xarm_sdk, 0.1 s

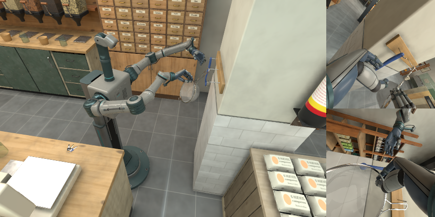R 522 318 1158, 92 11 -37, 2 95 31, 0, tips 17 43 122, 20 55 121, 4 50 123, -12 48 118, -28 50 106. L 521 503 1236, 22 -97 -8, -95 -23 23, 41, tips 15 -19 122, 21 -75 123, 4 -75 123, -13 -76 120, -27 -78 107. Camera 784 -766 1897, -29 67 -68, 91 42 2
right.set_servo_cartesian([521.8, 318.1, 1158.3, 139.9, 61.1, 142.6])
right.set_gripper_position(0)
right.move_thumb(16.7, 42.5, 121.6)
right.move_index(20.4, 54.9, 121.0)
right.move_middle(3.5, 50.1, 123.0)
right.move_ring(-11.8, 47.8, 117.6)
right.move_little(-27.9, 50.0, 106.2)
left.set_servo_cartesian([521.3, 503.0, 1236.0, 108.7, -75.9, -5.6])
left.set_gripper_position(371)
left.move_thumb(14.6, -19.4, 121.9)
left.move_index(21.1, -75.3, 122.7)
left.move_middle(4.2, -74.9, 123.0)
left.move_ring(-12.8, -75.7, 119.9)
left.move_little(-27.2, -77.5, 107.2)

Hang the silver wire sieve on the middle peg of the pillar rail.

right.set_servo_cartesian([526.4, 321.4, 1157.7, 140.8, 63.7, 142.4])
right.move_thumb(16.9, 68.1, 107.4)
right.move_index(19.8, 37.5, 114.1)
right.move_middle(4.6, 45.7, 121.0)
right.move_little(-27.9, 49.9, 106.3)
left.set_servo_cartesian([520.9, 503.0, 1236.2, 108.6, -75.9, -5.6])
left.move_thumb(14.7, -19.5, 121.9)
left.move_index(21.1, -75.7, 123.4)
left.move_little(-27.3, -77.7, 107.1)
